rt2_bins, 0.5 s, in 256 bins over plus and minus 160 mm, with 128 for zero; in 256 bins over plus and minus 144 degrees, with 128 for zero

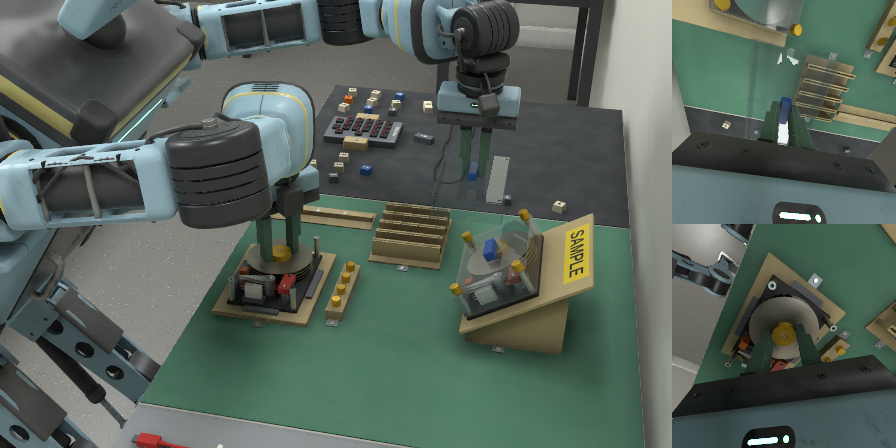R 368 22 50, 0 0 -100, 68 73 0, 32. L 626 161 143, 0 0 -100, -100 0 0, 13. Base. Camera 715 -1060 765, -20 83 -51, 97 23 0

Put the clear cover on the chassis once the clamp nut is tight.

0 128 128 128 128 128 80 254 128 128 128 128 128 128 255 128 128 128
